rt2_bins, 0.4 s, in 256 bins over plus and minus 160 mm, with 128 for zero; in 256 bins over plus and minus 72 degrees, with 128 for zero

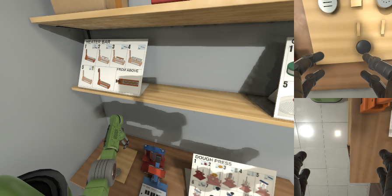R 219 -582 233, 0 0 -100, 100 3 0, 126, tips 18 -74 147, 18 74 147, -18 74 147, -18 -74 147. L 537 392 145, -1 -1 -100, 10 100 -1, 68, tips 18 42 147, 18 -42 147, -18 -43 147, -18 43 147. Base. Camera 119 28 869, 82 28 -49, 32 -95 0

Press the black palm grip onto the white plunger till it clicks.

0 128 128 128 128 128 128 0 128 128 128 128 128 128 128 128 128 128 128 128 127 172 92 128 127 139 115 128 128 128 128 128 128 128 128 128 128 128 128 128 128 128
